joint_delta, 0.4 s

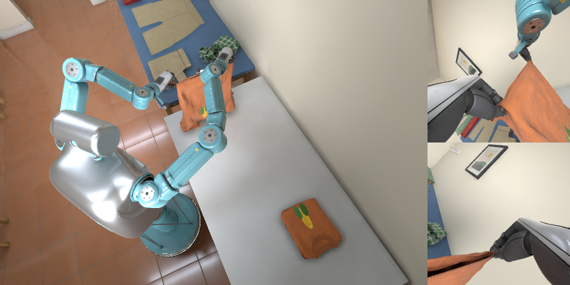R joints 110 24 -93 63 -130 45 -126, 760 -156 1225, 53 4 -85, 84 6 53, 0, tips 10 44 124, 21 46 124, 5 52 126. L joints 137 9 -107 108 60 -85 110, 524 0 1225, 50 3 -86, -86 -13 -50, 0, tips 13 -41 125, 22 -50 126, 3 -52 126. Torso joints 324. Base. Camera 22 -665 2118, 33 34 -88, 54 -84 -12

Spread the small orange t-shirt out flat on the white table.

R479563492580485521539501t510537479i496478487m500484491 L464473506520488509546500t508460478i496526485m502514492
